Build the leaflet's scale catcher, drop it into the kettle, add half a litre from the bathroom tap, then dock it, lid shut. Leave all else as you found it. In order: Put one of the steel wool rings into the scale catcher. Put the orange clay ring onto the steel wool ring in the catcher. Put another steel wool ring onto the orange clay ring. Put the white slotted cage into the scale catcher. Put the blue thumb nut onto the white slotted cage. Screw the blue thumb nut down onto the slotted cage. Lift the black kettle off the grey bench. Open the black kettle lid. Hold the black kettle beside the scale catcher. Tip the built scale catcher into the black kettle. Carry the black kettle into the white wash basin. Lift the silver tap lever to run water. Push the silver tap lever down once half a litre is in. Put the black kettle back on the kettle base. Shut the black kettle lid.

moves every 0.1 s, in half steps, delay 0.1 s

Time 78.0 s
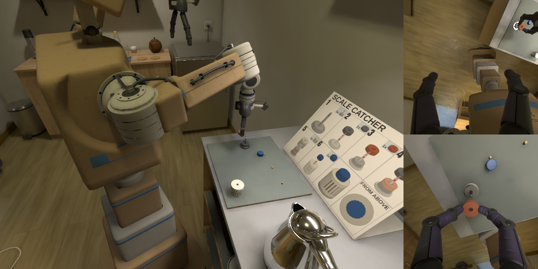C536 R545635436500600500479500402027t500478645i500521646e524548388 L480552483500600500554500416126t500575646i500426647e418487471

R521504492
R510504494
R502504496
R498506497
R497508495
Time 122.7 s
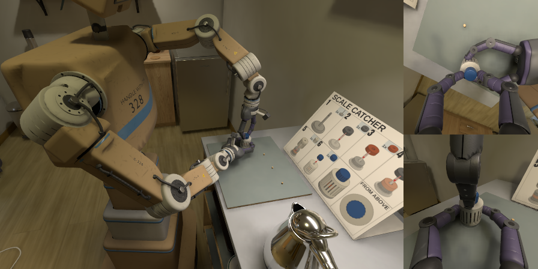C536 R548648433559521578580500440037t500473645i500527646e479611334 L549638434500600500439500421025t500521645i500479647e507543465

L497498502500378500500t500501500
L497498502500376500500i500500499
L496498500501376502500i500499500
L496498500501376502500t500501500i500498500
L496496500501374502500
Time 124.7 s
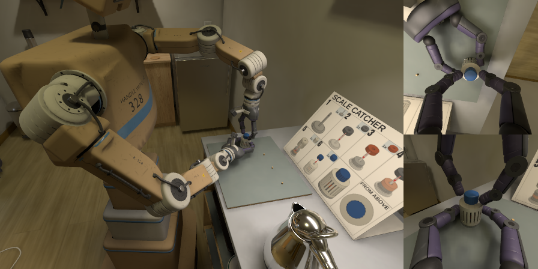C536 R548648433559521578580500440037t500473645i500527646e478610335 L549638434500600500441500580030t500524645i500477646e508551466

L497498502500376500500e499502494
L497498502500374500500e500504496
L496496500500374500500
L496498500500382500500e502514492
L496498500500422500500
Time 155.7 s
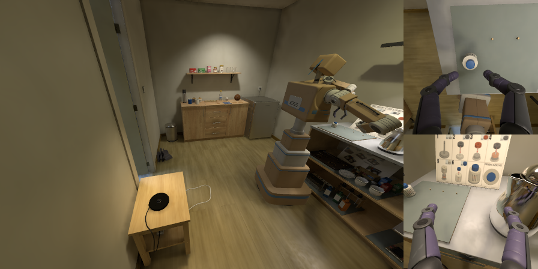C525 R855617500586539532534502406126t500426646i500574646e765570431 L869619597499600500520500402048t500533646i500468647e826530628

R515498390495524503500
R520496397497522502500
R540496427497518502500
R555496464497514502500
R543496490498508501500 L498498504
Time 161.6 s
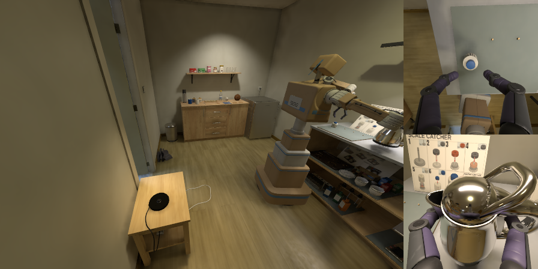C525 R878605493584542535539500408108t500439647i500564647e775567433 L870619597499600500520500402048t500533646i500468647e826530628

R468494599500458500500e527510514 L497480502496504500500
R469494596500460500500 L495448499485510502500
R467496597500460500500 L493422497476512503500
R467492597500460500500 L493414497473514502500
R468494599499458498500 L493414497472514503500
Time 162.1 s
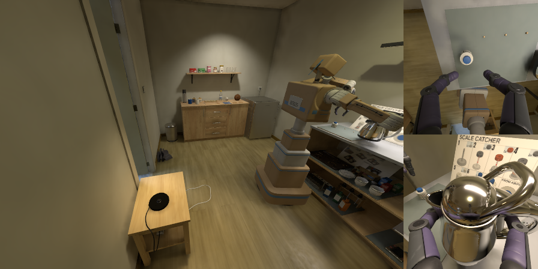C525 R870605519566542562568500427108t500439647i500563648e782571437 L869606595498599487512487402048t500533646i500468647e825523637

R470494598499458498500 L492414495472516503500
R470494598498460501500 L494416494472514500500
R469494596498460501500e558506542 L494416494472514500500
R467494597500460500500e561504547 L491420485472514500500
R469494596500460500500e563502553 L486430469472514500500
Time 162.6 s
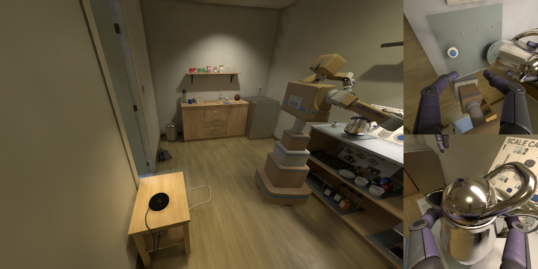C525 R863605544540542581590500456108t500439647i500563647e795574447 L869585592494593464500464407048t500533646i500468647e821515646

R469494596499460498500e562502560 L481446449473514498500
R473494587499464498500e558496561 L478466436473514498500
R478494567499472498500 L477492435473512498500
R485496542498484501500 L480518444470512497500
R492494521500492500500 L487524463475510497500
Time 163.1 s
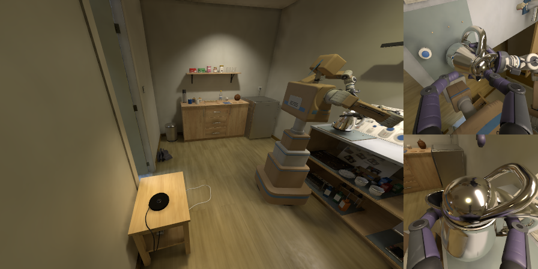C525 R856605563516542589598500482108t500439647i500563648e807574459 L864579577490582444488443419048t500533646i500468647e823519651

L493516485
R497494499499500498500 L495504496
hold
hold
hold
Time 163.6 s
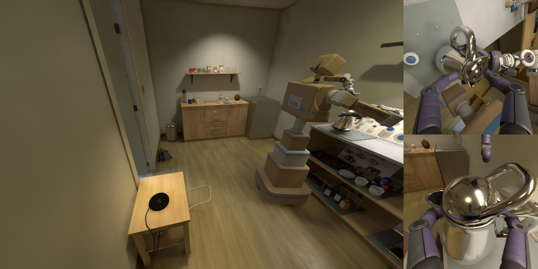C525 R856605564515542589599500483108t500439647i500563648e808574460 L864581574489579440486439422048t500533646i500468647e824522653

hold
hold
R499494498
hold
hold
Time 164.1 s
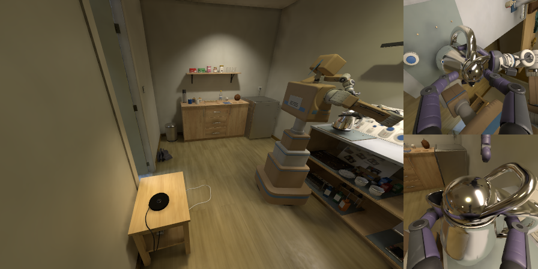C525 R856605564515542589599500483108t500439647i500563647e808574460 L864581574489579440486439422048t500533646i500468647e824522653

hold
L492518479500506500500
L489536458500514500500
L492540456
L501530471
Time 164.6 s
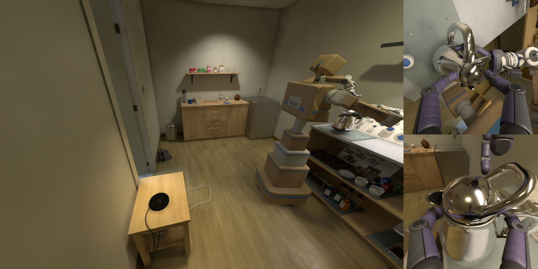C525 R856605564515542589599500483108t500439647i500563648e808574460 L863587568485579441482439423048t500533646i500468647e826525646

L514516485499500498500
L525504492
L534500494
L535500493
L531506493t500499500
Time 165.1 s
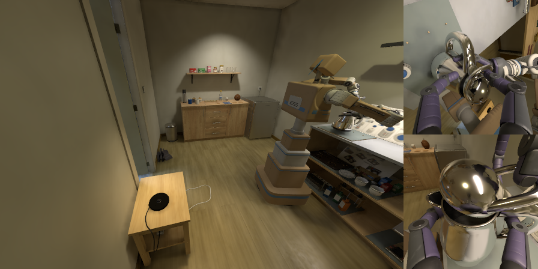C525 R856605564515542589599500483108t500439647i500563647e808574460 L870589565485579440481438423048t500533646i500468647e827528637

L527510495
L520514498
L513514499
L504510500
L501502502
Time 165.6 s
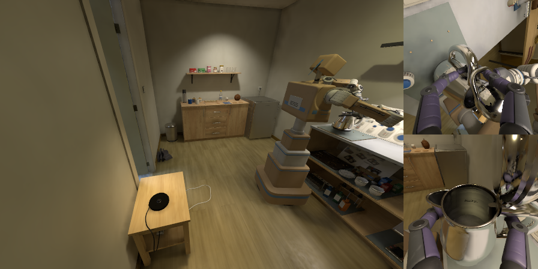C525 R856605564515542589599500483108t500439647i500563647e808574460 L875593563485579440481438423047t500532646i500468647e827532628

L503488512
L508472525
L513456541502500499500
L513456556506498494500
L496490563521492485500
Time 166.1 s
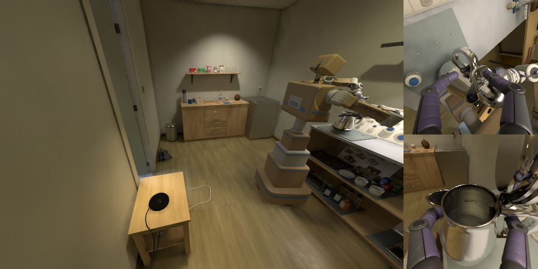C525 R856605564515542589599500483108t500439647i500563647e808574460 L879586570487580442481440422047t500532646i500468647e826529629

L475534567535488477500
L463558569544488469500
L463564569546488468500
L463566567546488468500
L464570564544488469500
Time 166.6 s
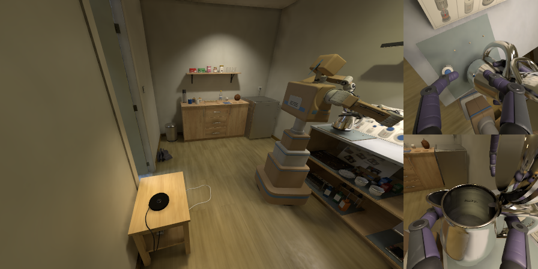C525 R856605564515542589599500483108t500439647i500563647e808574460 L873600588515595473479476405047t500532646i500468647e824520646

L471572553537490473500
L477578540530492480500
L486586523519496489500
L492582510
L495554503
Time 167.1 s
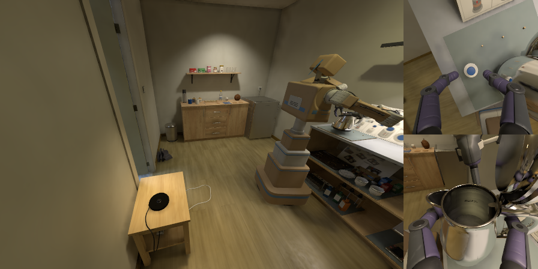C525 R856605564515542589599500483108t500439647i500563647e808574460 L870621597530595495483500401047t500532646i500468647e826526643

Ri500454501
L497498502499500498500
hold
hold
L498498501
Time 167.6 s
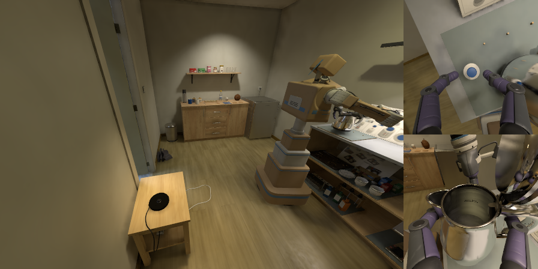C525 R856605564515542589599500483108t500439647i500563647e808574460 L869624597531595495483500401047t500532646i500468647e827528643

hold
hold
L497496499
hold
hold
hold
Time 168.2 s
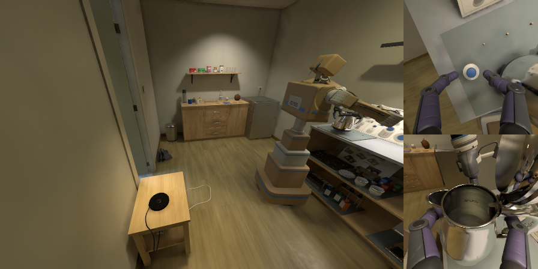C525 R856605564515542589599500483108t500439647i500563647e808574460 L870624597531595495483500401047t500532646i500468647e827528642

L496516500t500495500i500505500
L494532501
L494540501t500495500i500505500
L497534502t500495500i500505500
L497524502t500495500i500505500
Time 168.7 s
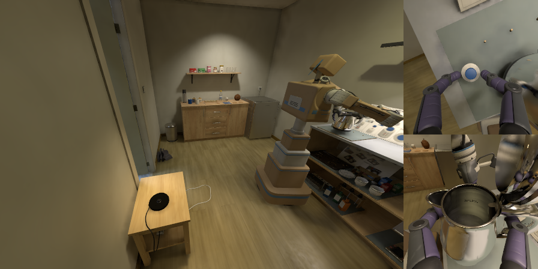C525 R856605564515542589599500483108t500439647i500563647e808574460 L869631597530595495483500401035t500526646i500474647e828533641

L497514502t500495500i500505500
Lt500495500i500505500
Lt500495500i500505500
Lt500495500i500501500
Lt500496498i500508497
Lt500490496i500518493
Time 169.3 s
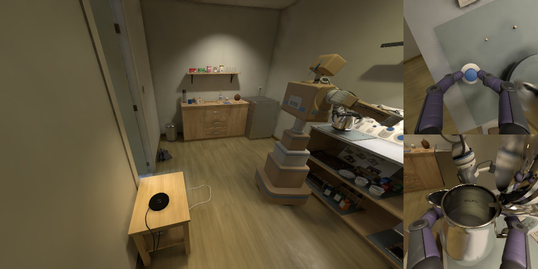C525 R856605564515542589599500483108t500439647i500563647e808574460 L869633597531595495483500401025t500520647i500477647e828534641

Lt500484492i500528487
Lt500481492i500530487
Li500530486
hold
hold
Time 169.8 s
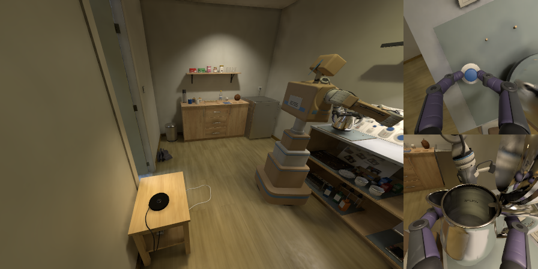C525 R856605564515542589599500483108t500439647i500563647e808574460 L869633597531595495483500401024t500519646i500478647e828534641

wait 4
R497492502 L496492500
R497484502e500502507 L497484502e502498503
R498470501e497496511 L498472501e501488506
R497456499e497484514 L498458501e500476504
R496448500e498474513 L497448502e500466504
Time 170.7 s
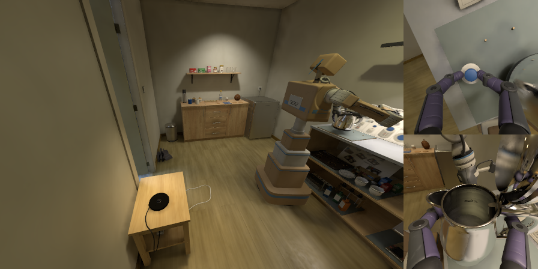C525 R857602564515542589599500483108t500439647i500563647e807573461 L869630597531595495483500401024t500519646i500478647e828531642

R497442502e501468513 L497442502e500460504
R497442502e503464512 L497444502e499460503
R498446501e502464511 L498448501e500462500
R497450502e501464509 L497454502e500466500
R497454502e501464509 L497456502e500466500
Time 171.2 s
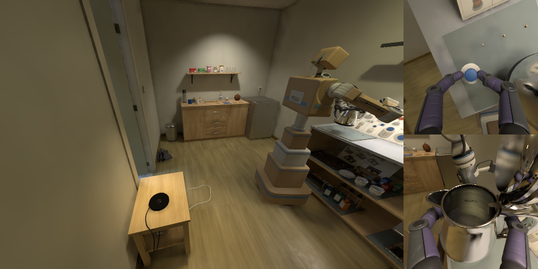C525 R856589564515542589599500483108t500439647i500563647e806565463 L869616597531595495483500401024t500519646i500478647e828521644

R496454500e501464509 L497456502e502466499
R497452499e501462509 L498452501e502464499
R497450499e501462509 L497452502e502464499
R498448501e502460511 L497450502e500462500
R498448501e503460510 L497450502e500462500
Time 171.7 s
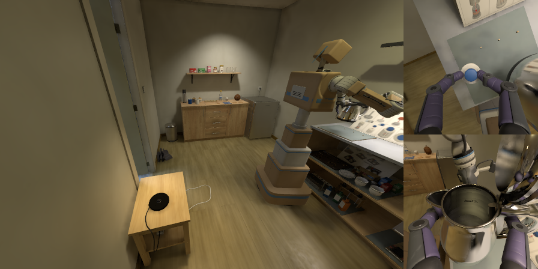C525 R856578564515542589599500483108t500439647i500563647e806556465 L869605597531595495483500401024t500519646i500478647e828511644

R497454502e502462508 L498454501e502466499
R496454500e501464509 L497456502e502466499
R496450500e502462511 L496452500e502464499
R496452500e501464513 L496454500e502466499
R497464502e498470513 L497466502e502474499
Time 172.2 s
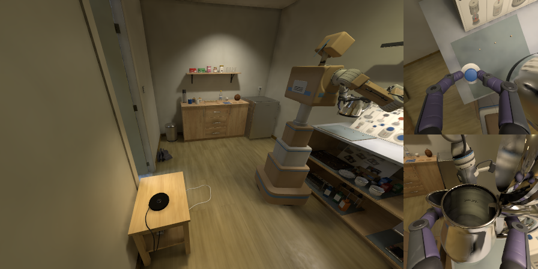C525 R856566564515542589599500483108t500439647i500563648e805547466 L869594597531595495483500401024t500519646i500478647e828501645

R497478502e499484514 L497480502e502488499
R498488501
hold
hold
hold
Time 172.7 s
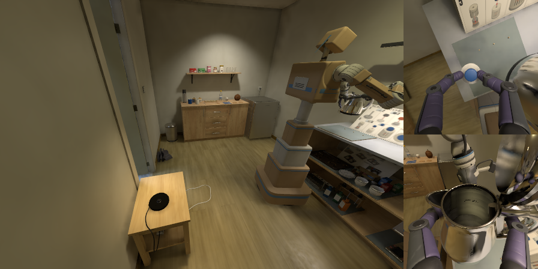C525 R856563564515542589599500483108t500439647i500563647e805545468 L869591597531595495483500401024t500519646i500478647e829499645

hold
R497500502499504498500 L496454498
R498510504499508498500 L495412496
R499524505499514498500 L494390494
R500532507500518500500 L492392495
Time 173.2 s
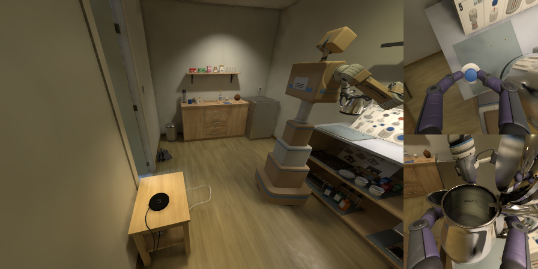C525 R857565565519542589598500480108t500439647i500563648e802548468 L869580596531595494483500401024t500519646i500478647e827491646

R501536509500520500500 L494392494
R501534509499520498500 L494394494e476426487
R501534509499518498500 L492394491t500490497i500514495e471422480
R500528507500516500500 L490400483501502502500e467426473
R498518504500512500500 L484428474501506502500t500504504i500493506e475450471
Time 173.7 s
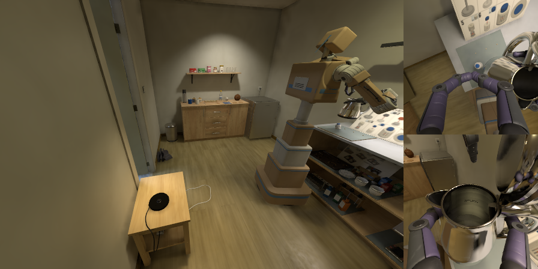C525 R858575567533542584593500464108t500439647i500563647e796556470 L868554594531595494483500401000t500507642i500496641e821472644

L490468483t500502503i500495505e489480481
L494494494t500500502i500497504
Lt500497501i500501502
Lt500496501i500504501
R497494502 Lt500499500i500503499
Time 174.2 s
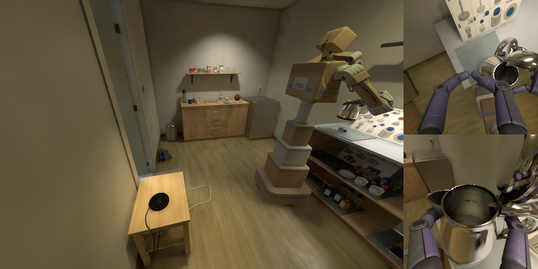C525 R858578567536542583592500460108t500439647i500563647e795557470 L867548591530595494480500402000t500508646i500492647e819470641

R496494500 Lt500492496i500513494
R495494491 Lt500499498i500506496
R494494478500502500500 Lt500517501i500485501
R491496459500504500500 Lt500532501i500466501
R489496443499506498500 Lt500530501i500463501
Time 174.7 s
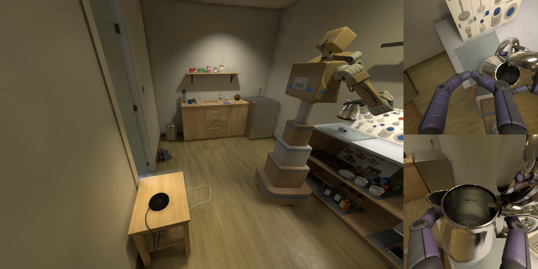C525 R858578564537542583591500460108t500439647i500563648e792557467 L866548591530595494480500402011t500516646i500489646e819470641

R487494436499508498500 Lt500522499
R486494434499508498500
R487494436500506500500
R489494436500506500500
R490496441498506501500
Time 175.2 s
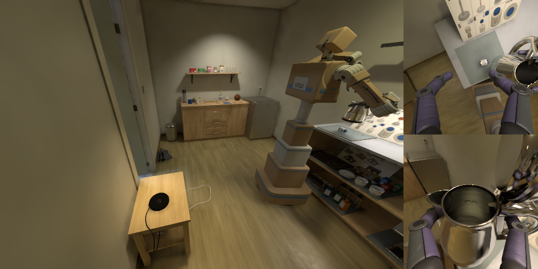C525 R855577547542542581589500454108t500439647i500563648e783555455 L866548591530595494480500402071t500544646i500456647e819470641

R487496444497506499500
R491494461499504498500
R493494476
R497496490
hold
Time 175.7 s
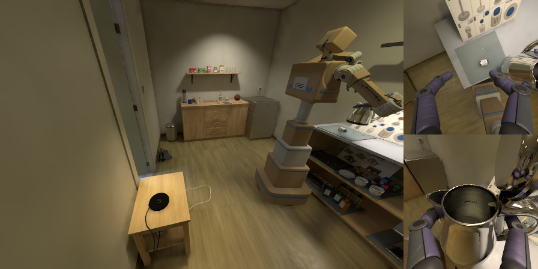C525 R854577536545542579587500451108t500439647i500563647e777552449 L866548591530595494480500402072t500544646i500456647e819470641

hold
hold
hold
hold
R497494502
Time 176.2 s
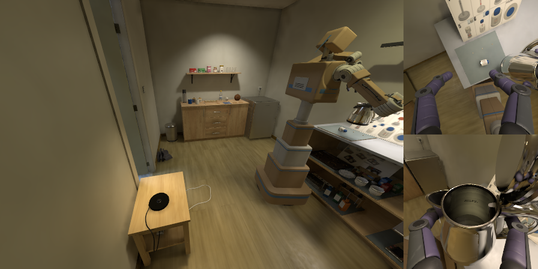C525 R854578536545542579587500451108t500439647i500563648e777552449 L866548591530595494480500402072t500544646i500456647e819470641

R495494503 L496498505
hold
hold
hold
R497496502 L495500503
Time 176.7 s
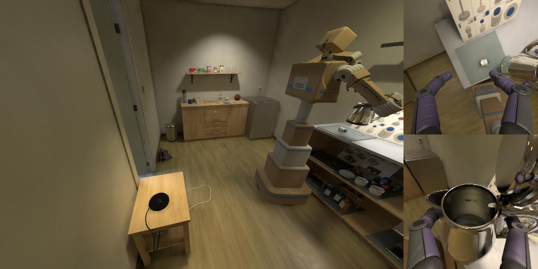C525 R853578536545542579587500451108t500439647i500563648e777552449 L866548591530595494480500402072t500544646i500456647e819470642

R497504502e505512504 L495508503e503518498
R497520502e502534508 L497522502e506538499
R497538502e502552511 L498538504e508554498
R498548501e500558512 L498552504e509562499
R498550501e499558510 L497554502e509562499
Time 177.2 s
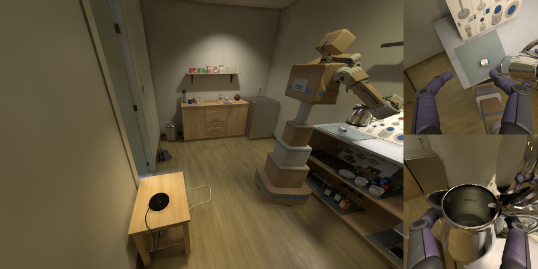C525 R853584536545542579587500451108t500439647i500563648e776561450 L866554591530595494480500402072t500544646i500456647e820479642

R498546504e501554509 L497550502e508558498
R497540502e502550508 L498544504e506554499
R497534502e503546505 L498536504e503550498
R497538502e503548505 L497540502e503552498
R497536502e502550508 L497540502e505552497
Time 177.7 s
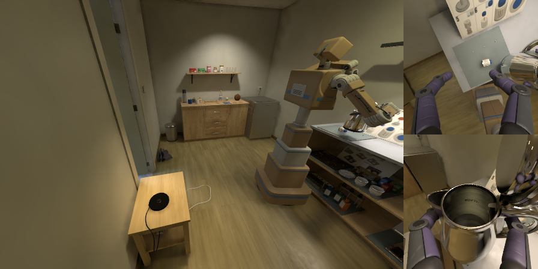C525 R853596536545542579587500451108t500439647i500563648e776574452 L866567591530595494480500402072t500544646i500456647e822492643

R498534501e502548508 L497538502e505552497
R497526502e506544506 L497528502e503546498
Re508530505 L495514503e501530497
L495502503
hold
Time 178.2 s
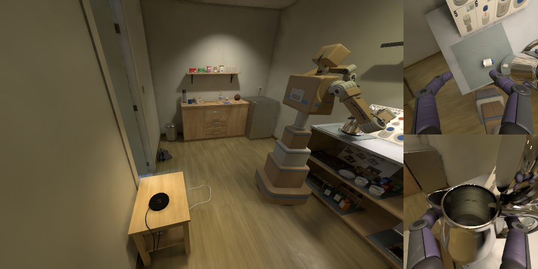C525 R853604536545542579587500451108t500439647i500563648e776584453 L866574591530595494480500402072t500544646i500456647e822501643

hold
hold
R498496501 L498522497484480505500t500497500i500503500e505510509
L498546492470460511500t500494500i500508500e509522523
L497560490461450517500t500498500i500503500e514538534
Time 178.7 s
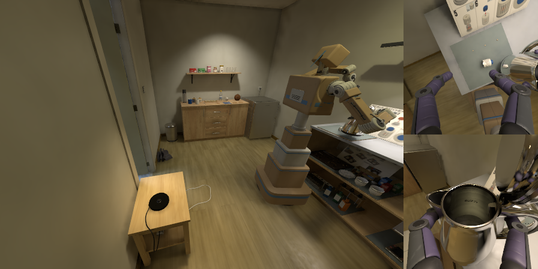C525 R853604536545542579587500451108t500439647i500563648e776583453 L866577590529595491489494401069t500543646i500457647e823502645

L498560489460448519500t500493500i500511499e518558538
L498558489461448521500t500501500i500498500e519568535
L498558489465450523500
L495560489464450526500
L495560489465450528500
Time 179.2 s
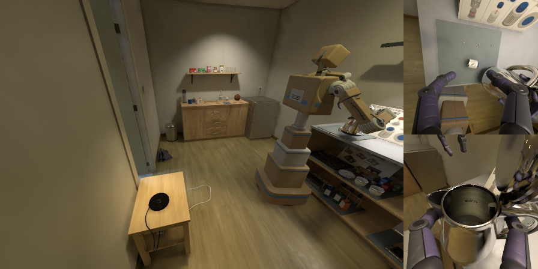C525 R853604536545542579587500451108t500439647i500563648e776583453 L866593586519594471537466414063t500541646i500461647e826518654

L498558489468450529500
L498560489469452533500
L497558488470454535500
L498560489471454536500
L497556488473456537500
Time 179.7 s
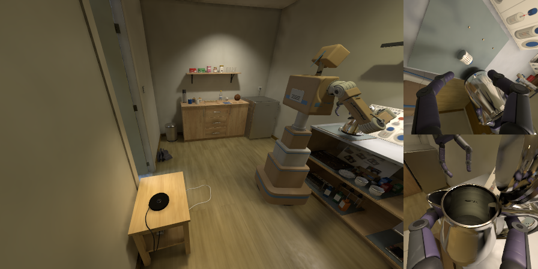C525 R853604536545542579587500451108t500439647i500563648e776583453 L866609582509587452578464449065t500541646i500459647e827537659

L497554488474456539500
L497552488475458543500
L498550489476458542500
L497544488481466535500
L495542489486476527500
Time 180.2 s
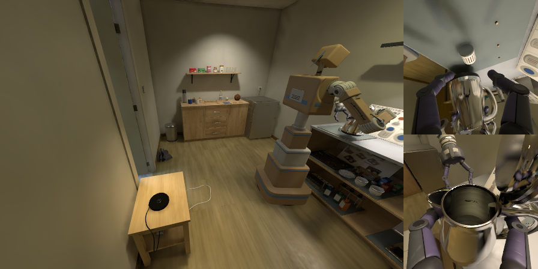C525 R853604536545542579587500451108t500439647i500563648e776583453 L866623578500577437599491489065t500541646i500459647e825552657

L497540488493488516500
L497536488498496504500
L496524493
hold
hold
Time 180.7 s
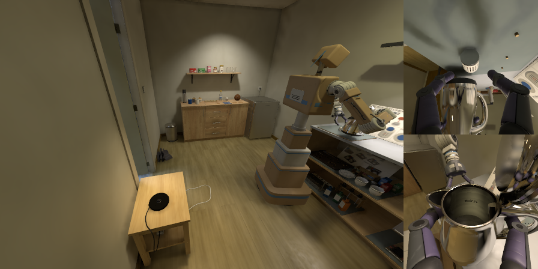C525 R853604536545542579587500451108t500439647i500563648e776583453 L866631575498574433600500497065t500541646i500459647e824557652

hold
L495522491t500495500i500505500
L495544480
L494548478t500495500i500505500
L498532485t500495500i500505500
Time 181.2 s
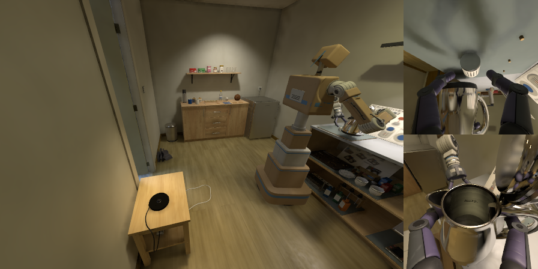C525 R853604536545542579587500451108t500439647i500563648e776583453 L865637572498574433600500497057t500537646i500463647e824561646

L496522493t500495500i500505500
L496510498t500495500i500505500
Lt500495500i500505500
L496498500t500495500i500506500
Lt500495500i500506500
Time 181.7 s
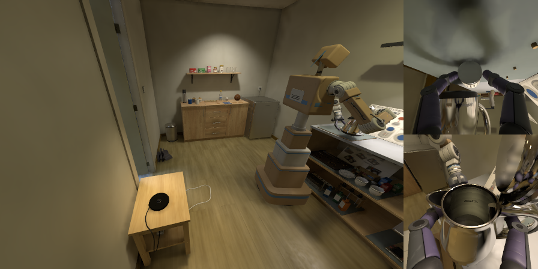C525 R853604536545542579587500451108t500439647i500563648e776583453 L865642571498574433600500497043t500530646i500470647e823562643

Lt500499500i500501500
Lt500491497i500514496
Lt500482494i500527490
Lt500476491i500536485
hold
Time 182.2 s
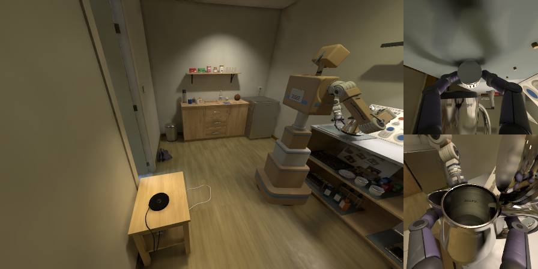C525 R853604536545542579587500451108t500439647i500563648e776583453 L865642571498574433600500497038t500527646i500472646e823562643

Ri500455501 Lt500476491i500535485
hold
hold
R497490502 L497492502
R497480502e505486504 L497480502e500484488
R498464501e503472505 L497464502e500468488
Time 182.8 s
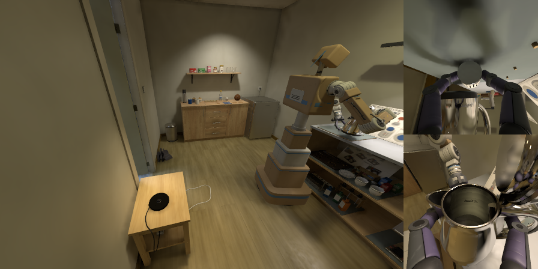C525 R853603536545542579587500451108t500439647i500563648e776583453 L865641571498574433600500497037t500526645i500473646e823561643

R498450501e504460507 L495450503e499456491
R497440502e508454505 L495440503e502448499
R497440502e507456503 L495442503e502448496
R497444502e505456504 L497446502e501450495
R497450502e505458504 L495452503e501454490
